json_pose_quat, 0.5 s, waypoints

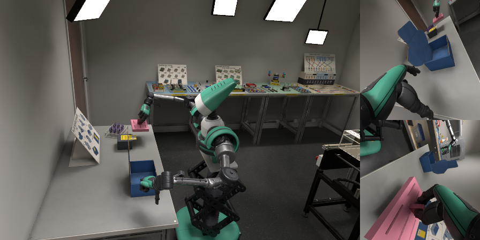R 494 -430 1013, 55 4 -84, -9 100 -1, 8, tips 15 35 124, 22 58 126, 5 58 125, -10 43 56, -22 42 51. L 491 458 1023, 9 -18 -98, -48 85 -20, 96, tips 15 12 123, 23 -106 124, 6 -106 125, -10 -40 66, -21 -39 60. Base. Camera 590 1448 1845, -20 -90 -40, -98 19 7
{"right": {"position": [0.494, -0.430, 1.013], "rotation": [0.287, -0.046, 0.957, 0.008], "gripper": 0.008, "thumb": [0.015, 0.035, 0.124], "index": [0.022, 0.058, 0.126], "middle": [0.005, 0.058, 0.125], "ring": [-0.010, 0.043, 0.056], "little": [-0.022, 0.042, 0.051]}, "left": {"position": [0.491, 0.458, 1.023], "rotation": [0.022, -0.254, 0.962, -0.100], "gripper": 0.096, "thumb": [0.015, 0.012, 0.123], "index": [0.023, -0.106, 0.124], "middle": [0.006, -0.106, 0.125], "ring": [-0.010, -0.040, 0.066], "little": [-0.021, -0.039, 0.060]}, "base": [0.000, 0.000, 0.000]}

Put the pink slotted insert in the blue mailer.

{"right": {"position": [0.489, -0.225, 1.012], "rotation": [0.286, -0.026, 0.958, 0.008], "gripper": 0.000, "thumb": [0.019, 0.063, 0.112], "index": [0.020, 0.041, 0.120], "middle": [0.005, 0.046, 0.118], "ring": [-0.010, 0.044, 0.055], "little": [-0.021, 0.041, 0.052]}, "left": {"middle": [0.006, -0.107, 0.125]}}
